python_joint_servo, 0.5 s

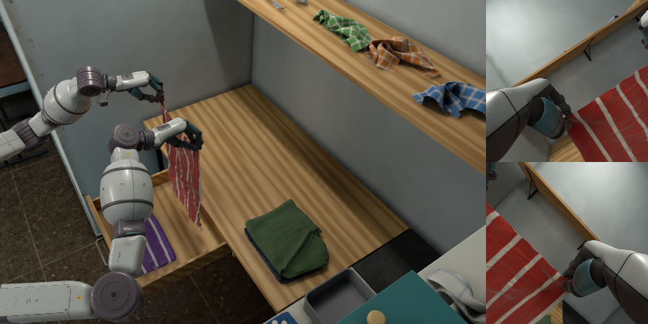R joints 109 33 -68 102 23 -81 54, 888 -71 1288, 57 -17 -80, 82 10 56, 0, tips 18 53 153, 30 63 155, 7 64 156. L joints 85 38 -30 103 34 -71 28, 888 228 1293, 56 -8 -83, -82 12 -56, 0, tips 22 -54 151, 31 -69 154, 6 -64 152. Torso joints 473. Base. Camera 482 -986 2212, 39 59 -71, 85 -53 2
right.servo_j([1.906, 0.568, -1.190, 1.783, 0.398, -1.417, 0.939])
right.gripper.move(0.000)
right.move_thumb(0.018, 0.053, 0.153)
right.move_index(0.030, 0.063, 0.155)
right.move_middle(0.007, 0.064, 0.156)
left.servo_j([1.483, 0.663, -0.517, 1.801, 0.595, -1.237, 0.482])
left.gripper.move(0.000)
left.move_thumb(0.022, -0.054, 0.151)
left.move_index(0.031, -0.069, 0.154)
left.move_middle(0.006, -0.064, 0.152)
torso.move(0.473)
base.move(0.000, 0.000, 0.000)

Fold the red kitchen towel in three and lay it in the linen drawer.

right.servo_j([1.856, 0.548, -1.208, 1.712, 0.312, -1.332, 0.962])
right.move_thumb(0.025, 0.084, 0.139)
right.move_index(0.028, 0.042, 0.145)
right.move_middle(0.007, 0.051, 0.149)
left.servo_j([1.439, 0.635, -0.528, 1.731, 0.540, -1.117, 0.463])
left.move_thumb(0.025, -0.076, 0.141)
left.move_index(0.029, -0.051, 0.147)
left.move_middle(0.006, -0.061, 0.150)
